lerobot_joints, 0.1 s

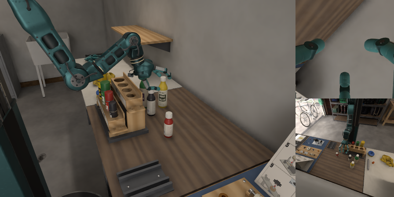R joints -13 14 108 -9 -110 -10, 569 89 246, 78 14 -62, 55 32 77, 70, tips 0 -44 152, 37 21 152, -37 22 152. Torso joints 841. Base. Camera 269 -741 619, 24 85 -47, 96 -27 -1
{"j1.pos": -12.8, "j2.pos": 14.1, "j3.pos": 108.0, "j4.pos": -9.2, "j5.pos": -109.5, "j6.pos": -10.3, "grip.pos": 47, "thumb_x.pos": 0.0, "thumb_y.pos": -43.6, "thumb_z.pos": 152.2, "index_x.pos": 37.0, "index_y.pos": 21.4, "index_z.pos": 152.1, "middle_x.pos": -37.3, "middle_y.pos": 21.5, "middle_z.pos": 152.2, "t1.pos": 840.6, "forward.pos": 0.0, "left.pos": 0.0, "turn_left.pos": 0.0}

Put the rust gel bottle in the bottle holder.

{"j1.pos": -10.3, "j2.pos": 18.0, "j3.pos": 101.3, "j4.pos": -19.8, "j5.pos": -110.9, "j6.pos": -34.0, "grip.pos": 47, "thumb_x.pos": 0.0, "thumb_y.pos": -44.3, "thumb_z.pos": 152.4, "index_x.pos": 37.1, "index_y.pos": 21.4, "index_z.pos": 152.0, "middle_x.pos": -37.4, "middle_y.pos": 21.6, "middle_z.pos": 152.1, "t1.pos": 840.6, "forward.pos": 0.0, "left.pos": 0.0, "turn_left.pos": 0.0}
